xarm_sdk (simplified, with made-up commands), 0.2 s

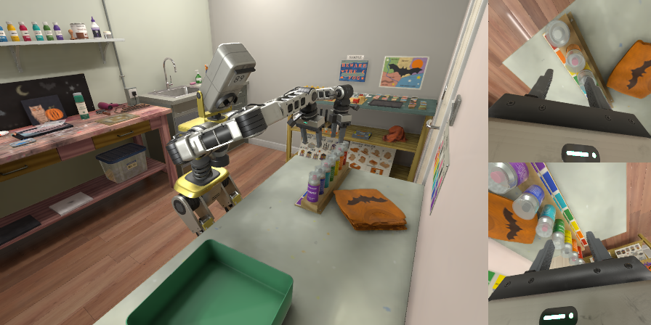R 400 183 228, 9 26 -96, -96 29 -1, 62. L 459 358 197, -1 0 -100, 68 -74 0, 61. Base. Camera 718 -777 632, -51 73 -45, 83 56 -4
right.set_servo_cartesian([400.3, 182.8, 227.5, -179.3, 15.7, -106.7])
right.set_gripper_position(479)
left.set_servo_cartesian([459.2, 357.8, 197.1, -179.8, 0.4, 42.6])
left.set_gripper_position(474)
base.move(0.0, 0.0, 0.0)

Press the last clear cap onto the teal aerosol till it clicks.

finish()
